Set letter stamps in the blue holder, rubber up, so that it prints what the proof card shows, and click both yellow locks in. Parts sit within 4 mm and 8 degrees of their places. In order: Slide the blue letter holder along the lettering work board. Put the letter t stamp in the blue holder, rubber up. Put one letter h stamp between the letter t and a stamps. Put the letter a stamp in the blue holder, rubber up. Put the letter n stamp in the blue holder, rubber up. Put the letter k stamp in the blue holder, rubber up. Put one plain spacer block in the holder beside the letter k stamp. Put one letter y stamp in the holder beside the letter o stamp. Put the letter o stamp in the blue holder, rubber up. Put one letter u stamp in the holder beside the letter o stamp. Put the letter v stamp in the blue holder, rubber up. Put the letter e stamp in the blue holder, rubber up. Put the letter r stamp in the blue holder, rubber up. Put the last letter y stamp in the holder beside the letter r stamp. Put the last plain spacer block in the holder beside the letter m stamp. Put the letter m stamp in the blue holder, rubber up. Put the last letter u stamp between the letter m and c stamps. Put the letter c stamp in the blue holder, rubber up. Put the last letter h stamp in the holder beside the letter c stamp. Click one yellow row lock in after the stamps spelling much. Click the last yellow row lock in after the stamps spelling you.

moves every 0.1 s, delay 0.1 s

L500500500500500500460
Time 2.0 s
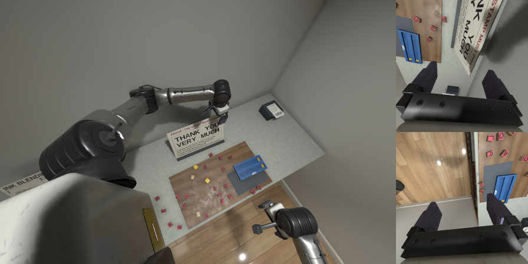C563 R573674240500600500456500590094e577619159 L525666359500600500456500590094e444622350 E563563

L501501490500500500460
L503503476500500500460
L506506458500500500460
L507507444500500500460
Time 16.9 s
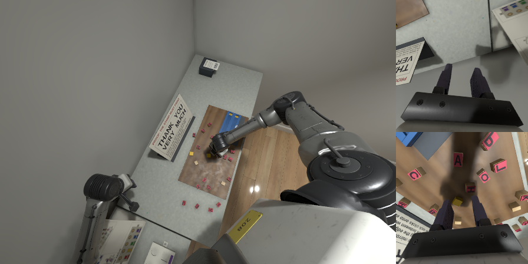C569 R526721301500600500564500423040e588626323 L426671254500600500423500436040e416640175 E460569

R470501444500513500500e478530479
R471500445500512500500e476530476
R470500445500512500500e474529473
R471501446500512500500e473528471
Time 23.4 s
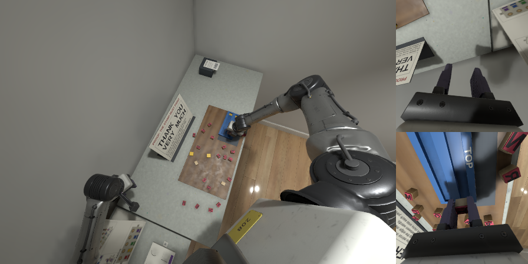C569 R555728336485599507590516459023e600610327 L427672251500600500423500436040e417640171 E460569

R499512497
R499510499
R500508500
R500506499
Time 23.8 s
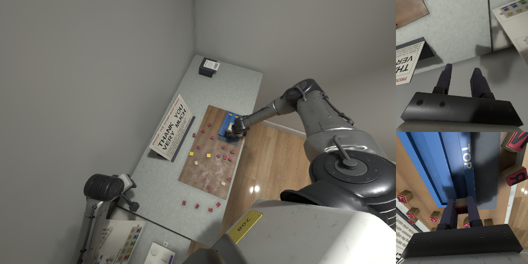C569 R555733335485599507590516459023e597614326 L427672251500600500423500436040e417640171 E460569

R501503499
R501502499499499499500
R501503499498500496500
R499504500497500493500
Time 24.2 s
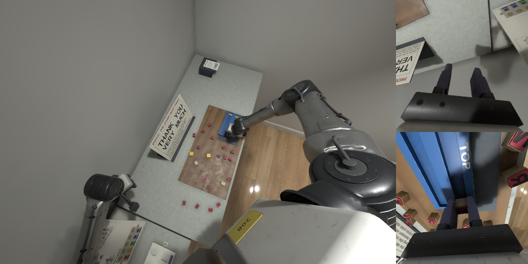C569 R555734335489599505590512459023e595614326 L427672251500600500423500436040e417640171 E460569

R498505499496500491500
R498505498496500491500
R498503499497500494500
hold
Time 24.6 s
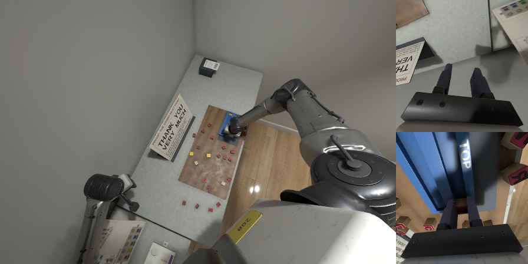C569 R554736334499600500591501459023e588615328 L427672251500600500423500436040e417640171 E460569

hold
R500500500500500500500
R500500500500500500517
hold
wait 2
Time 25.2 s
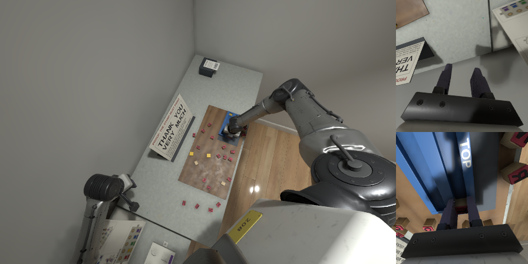C569 R554736334499600500591501459030e588615328 L427672251500600500423500436040e417640171 E460569

hold
hold
R500498500
R500485500
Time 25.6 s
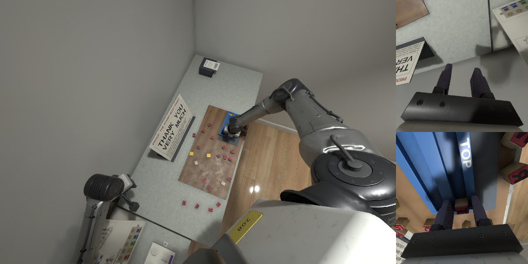C569 R554736334499600500591501459040e588615328 L427672251500600500423500436040e417640171 E460569

R499472497500501500500
R491467485500507500500
R480472468500513500500
R470484453500519500500e501505497
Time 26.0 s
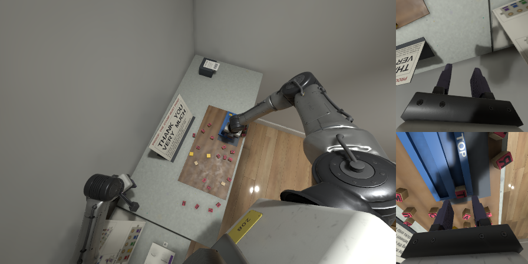C569 R551724328499600500587501451040e595609329 L427672251500600500423500436040e417641171 E460569

R466495445500523500500
R464502443500524500500
R467505446500523500500
R474510458499518500500
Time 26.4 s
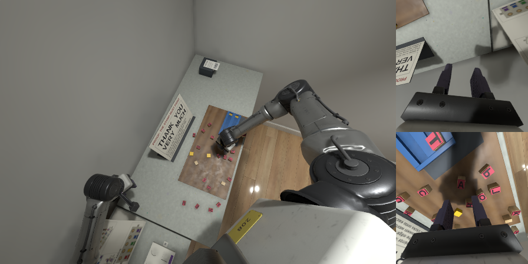C569 R535724303500600500563500422040e591619325 L427672251500600500423500436040e417640171 E460569

R482515471499512500500
R491511486500506500500
hold
hold
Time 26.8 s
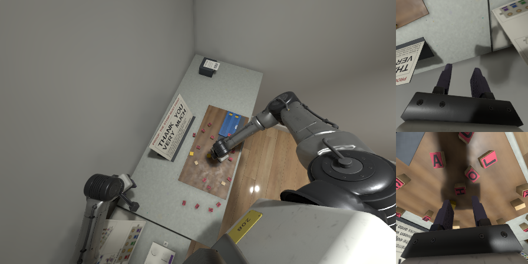C569 R532727297500600500557500418040e587625322 L427672251500600500423500436040e417640171 E460569

hold
R500511500500501500500
R500521501500502500500
R500525500
